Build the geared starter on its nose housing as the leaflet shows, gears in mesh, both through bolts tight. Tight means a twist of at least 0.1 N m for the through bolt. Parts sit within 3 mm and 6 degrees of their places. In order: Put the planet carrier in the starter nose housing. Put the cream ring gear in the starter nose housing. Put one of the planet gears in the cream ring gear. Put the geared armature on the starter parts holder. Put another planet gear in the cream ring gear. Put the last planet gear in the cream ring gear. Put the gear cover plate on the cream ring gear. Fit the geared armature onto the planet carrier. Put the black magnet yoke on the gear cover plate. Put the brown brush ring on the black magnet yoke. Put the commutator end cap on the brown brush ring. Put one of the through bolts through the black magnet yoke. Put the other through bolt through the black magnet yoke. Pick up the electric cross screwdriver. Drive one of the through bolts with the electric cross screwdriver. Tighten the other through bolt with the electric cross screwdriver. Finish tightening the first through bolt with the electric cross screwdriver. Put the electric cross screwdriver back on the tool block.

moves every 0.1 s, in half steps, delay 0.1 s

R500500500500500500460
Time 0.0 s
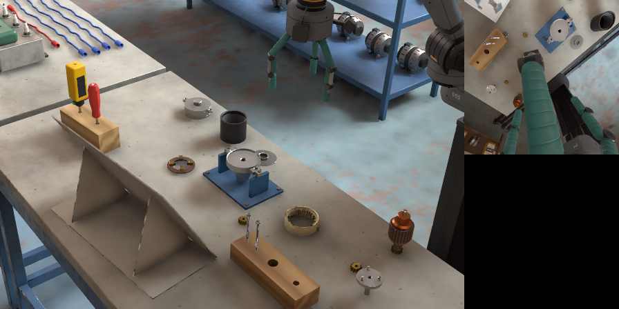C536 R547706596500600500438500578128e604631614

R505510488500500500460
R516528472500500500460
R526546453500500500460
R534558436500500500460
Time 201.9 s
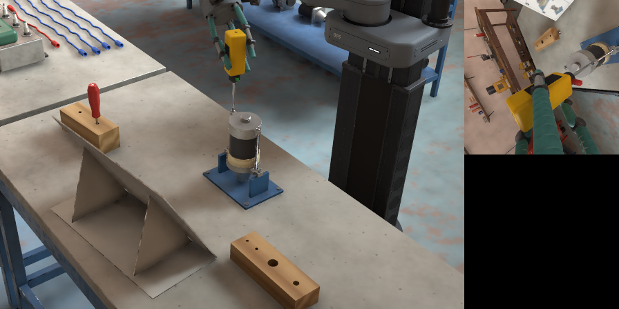C536 R513707629532553422436573523059e530637715

hold
R498524499
hold
hold
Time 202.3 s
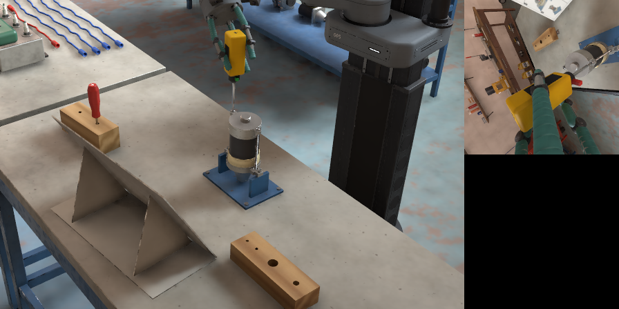C536 R513708629533554423436573524059e530637715

hold
hold
hold
hold
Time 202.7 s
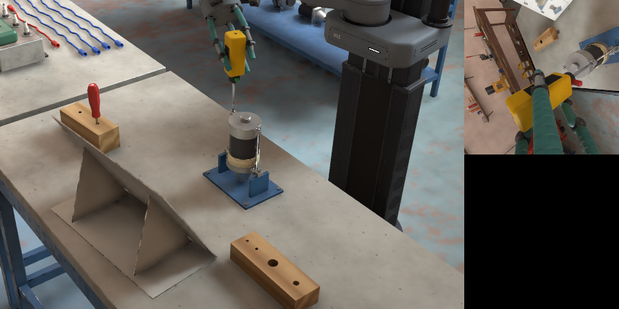C536 R513708629533554422436573524059e530637715

hold
hold
hold
hold
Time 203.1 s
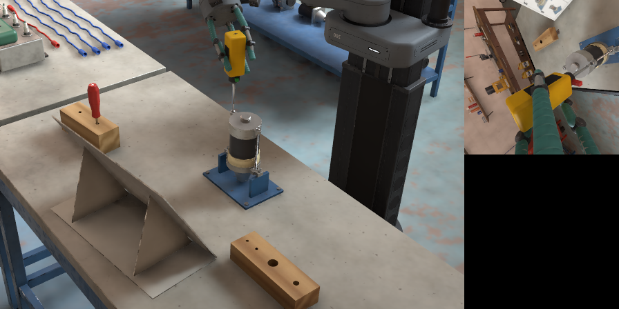C536 R513708629533554422436573523059e529637715

hold
hold
hold
hold
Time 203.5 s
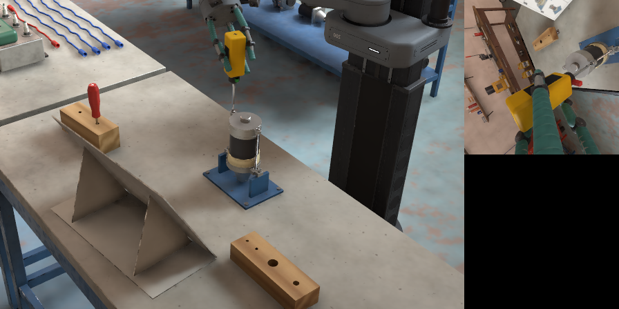C536 R513708629533554422436573523059e529637715

hold
hold
hold
hold
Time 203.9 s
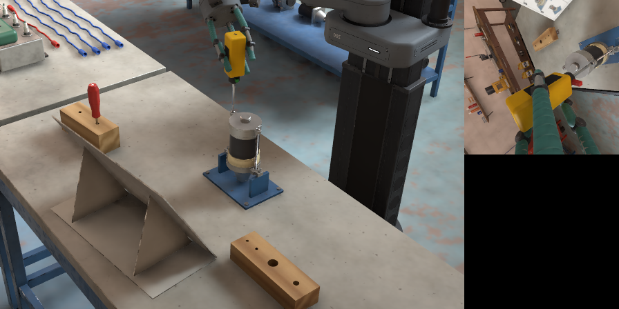C536 R513709629533554422436573524059e529637715

hold
hold
hold
hold
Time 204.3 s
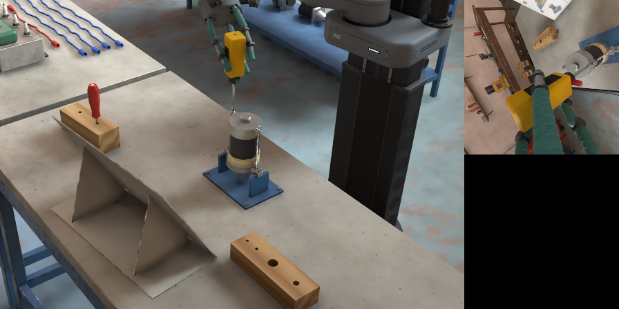C536 R513709629534554423436573523059e529637714

hold
hold
hold
hold
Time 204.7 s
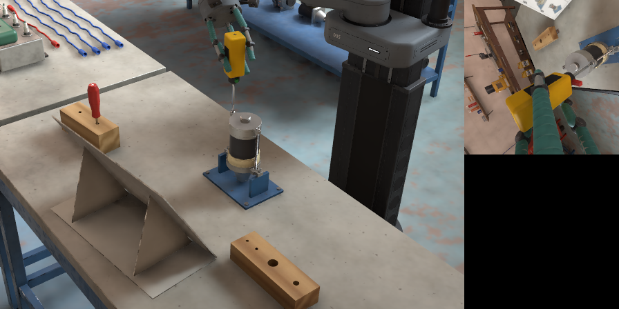C536 R513709629534554423436574523059e529637714

hold
hold
hold
hold
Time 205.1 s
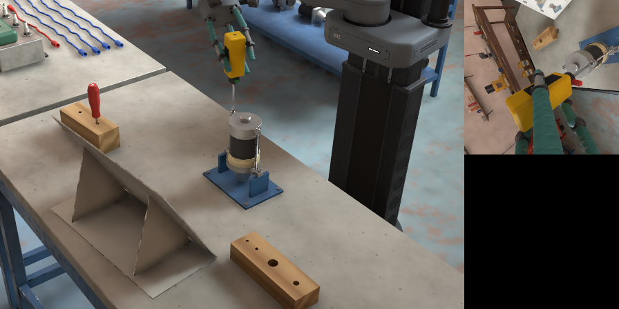C536 R513709630534554423436574523059e529638714

hold
R500512498
hold
hold
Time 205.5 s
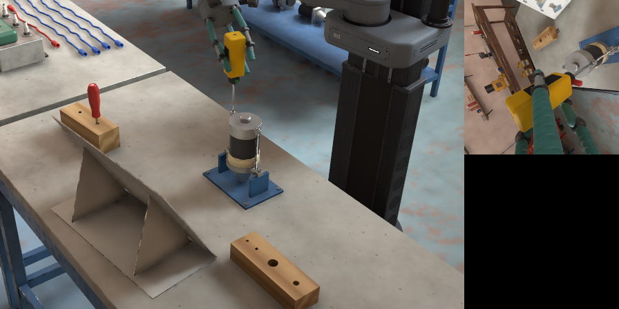C536 R513709630534554423436573523059e529638714

hold
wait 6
R498504499500502500500
R498498500500500500500
R498486500500500500500
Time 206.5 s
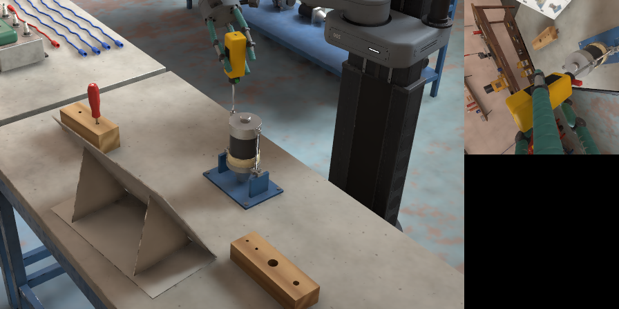C536 R513709630534554423436573523059e529637714

R498474500500500500500
R500462500
R504470501
R510478489
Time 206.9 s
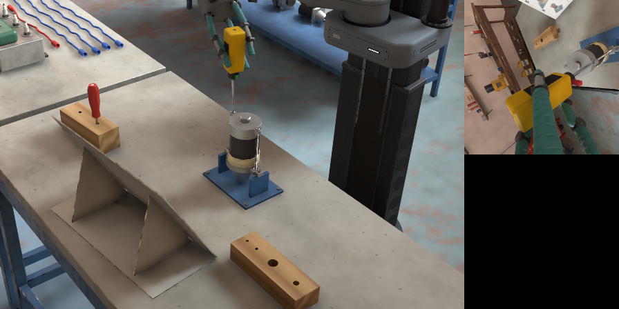C536 R513704630535554423436573523059e531635715

R517486475
R534492455498500500500
R550496436498502500500
R555504431
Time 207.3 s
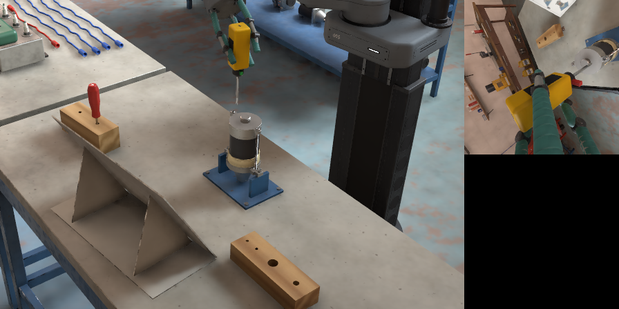C536 R519701622535553423436574522059e535634711

R551510438500502500500
R535518457498502500500
R517520477498504500500
R506514492
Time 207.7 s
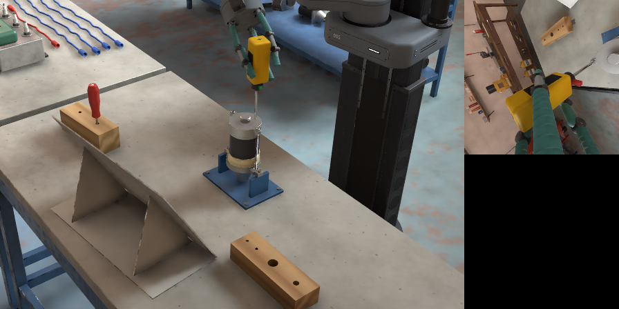C536 R528704610533553422436574523059e538634704

hold
hold
R500498502
hold
hold
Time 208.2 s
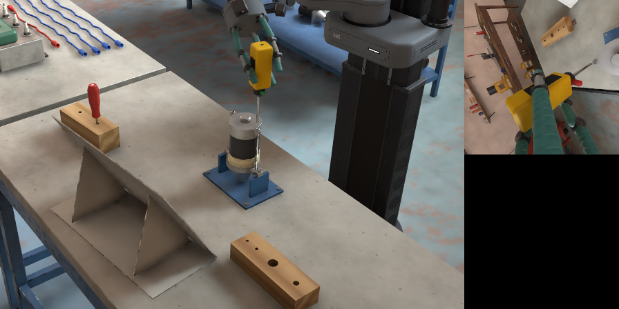C536 R529705610533553422437574523059e538634704

hold
R500498502
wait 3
R500508502
R502516501
R502518500
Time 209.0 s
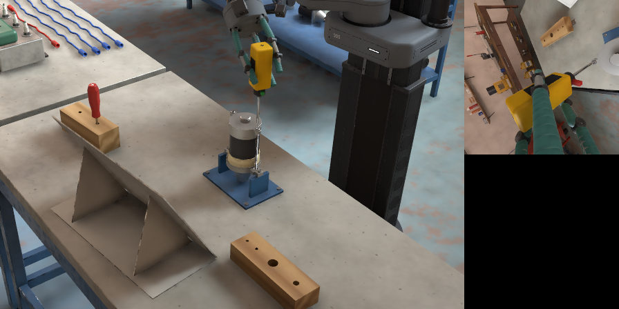C536 R529707610533553422437574523059e537635704

R500514500
R500510500
R500510500
R500512498
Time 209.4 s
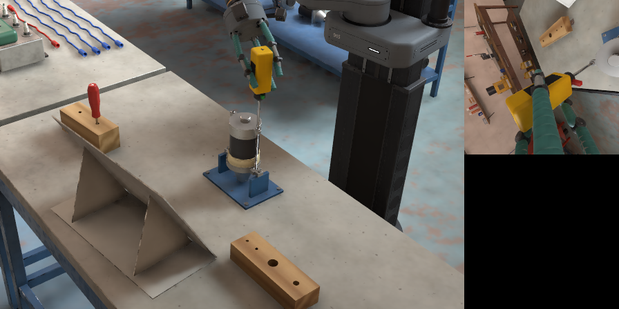C536 R529709610533553421436574523059e537635703

R500514498
R500516498
hold
R498514499502500500500
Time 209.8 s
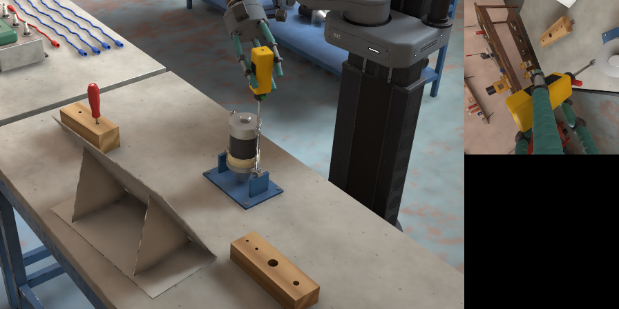C536 R529709610533553422436573522059e537635703

R498514499
hold
hold
R498506499501502498500
R498498499501498498500
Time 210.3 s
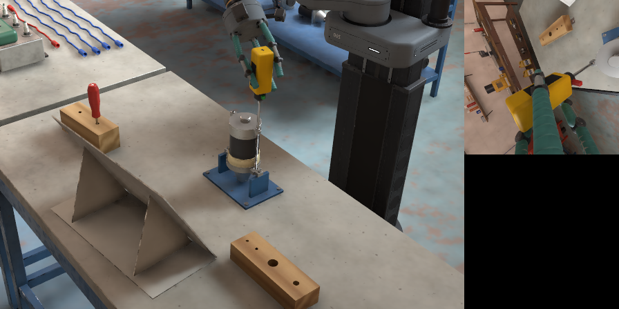C536 R529709610534553422436573521059e536636703

R498486500
R500472500500500500500
R501464504
R499468502
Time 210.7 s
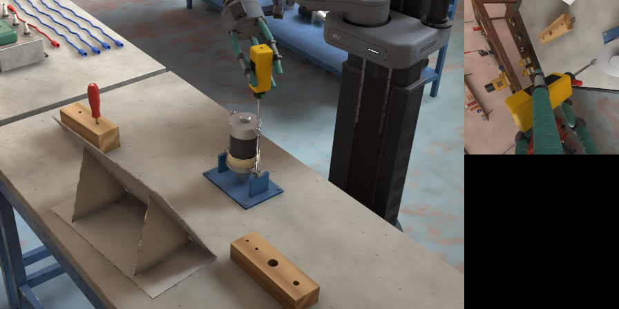C536 R529706610536553423436574521059e537635703

R485476506504506501500
R466484514508514500500
R440492531513518501500
R416500545513522501500
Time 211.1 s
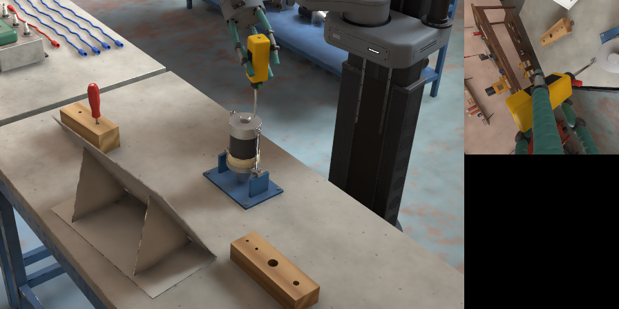C536 R524701612530557423438572529059e538632707

R405508548513524501500
R405514548511524502500
R406516547511524502500
R408516547511526502500
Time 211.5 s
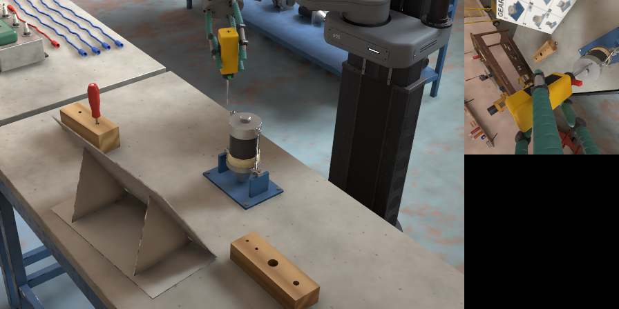C536 R503703623517564425444569546059e534633711

R406516547509526504500
R408518547507526504500
R405520548507526504500
R406520547507526502500
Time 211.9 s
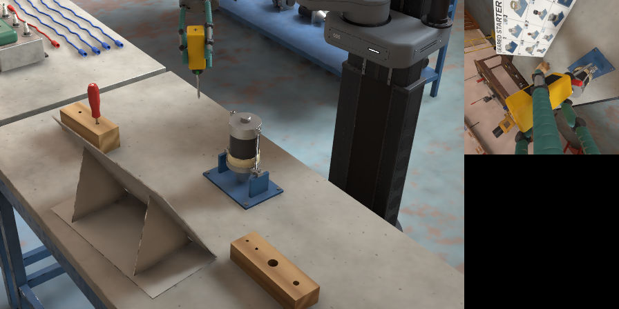C536 R485707632503568427452565559059e530634713

R408518547505526503500
R408520547503528503500
R408520547503528505500
R408520547501526506500
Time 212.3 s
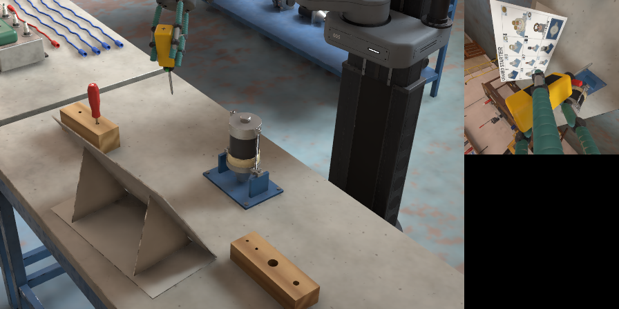C536 R465712642488571430464562569059e524638716

R408520545501526504500e469526516
R406522547499528504500
R408522547498528507500
R408522547498528507500
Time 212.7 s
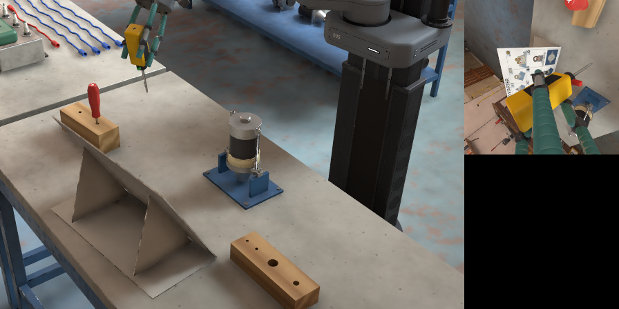C536 R442718653471571435479561576059e515645719

R410522546498526507500
R410522546496526507500
R408524547494526508500
R408526545494526508500
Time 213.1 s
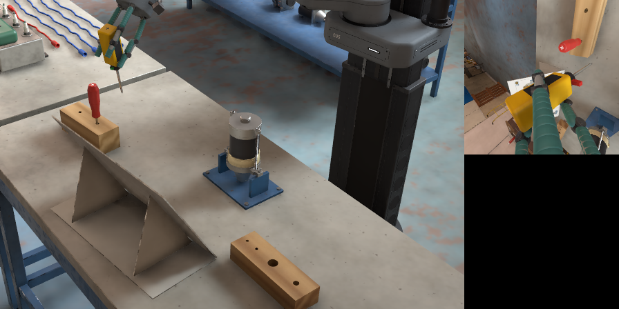C536 R422723664456567440491563577059e507654721

R410528544492526508500
R413532541492526508500
R418538542490524509500
R428540534488524511500
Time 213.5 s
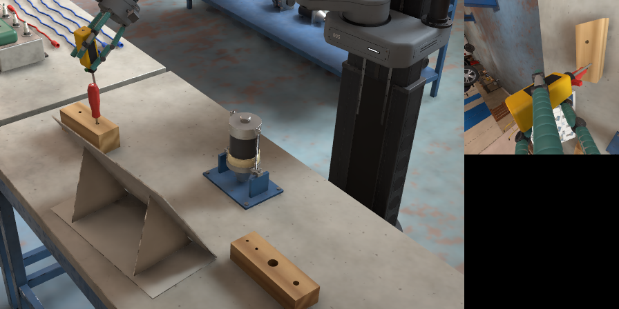C536 R405729672444562445501567574059e501664723

R453538519488524511500
R479532507490522509500
R497518505493514506500
R502504501499504502500
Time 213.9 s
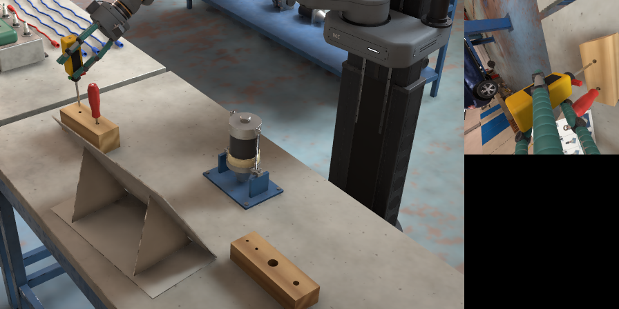C536 R394738677432554451509574567059e498675724

hold
R503500497
hold
hold
